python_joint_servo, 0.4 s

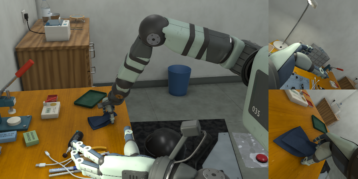R joints 112 6 -24 95 14 4 58, 489 -487 16, 2 -5 -100, 33 -94 5, 49, tips 12 -3 105, 12 81 105, 5 36 62, -9 34 56. L joints 138 47 13 128 -45 27 7, 523 110 334, 32 -95 3, -95 -32 4, 81, tips 13 10 103, 18 -89 104, 3 -89 105, -11 -90 102. Torso joints 654. Camera 527 520 628, -13 -89 -44, -99 14 0
right.servo_j([1.961, 0.109, -0.422, 1.659, 0.236, 0.062, 1.011])
right.gripper.move(0.049)
right.move_thumb(0.012, -0.003, 0.105)
right.move_index(0.012, 0.081, 0.105)
right.move_middle(0.005, 0.036, 0.062)
right.move_ring(-0.009, 0.034, 0.056)
left.servo_j([2.412, 0.816, 0.234, 2.242, -0.784, 0.477, 0.128])
left.gripper.move(0.081)
left.move_thumb(0.013, 0.010, 0.103)
left.move_index(0.018, -0.089, 0.104)
left.move_middle(0.003, -0.089, 0.105)
left.move_ring(-0.011, -0.090, 0.102)
torso.move(0.654)

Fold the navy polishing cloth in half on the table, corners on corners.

right.servo_j([2.026, 0.103, -0.435, 1.682, 0.236, 0.017, 0.999])
right.move_thumb(0.013, -0.004, 0.104)
right.move_index(0.012, 0.080, 0.105)
right.move_middle(0.005, 0.036, 0.063)
right.move_ring(-0.009, 0.034, 0.055)
